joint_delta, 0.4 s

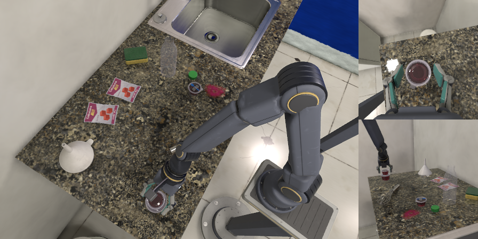R joints 6 26 35 132 61 19 59, 390 254 66, 2 57 -82, 100 -4 0, 71. Camera 318 311 821, 22 -38 -90, -79 -61 7

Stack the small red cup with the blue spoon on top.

R487442469495458558563511
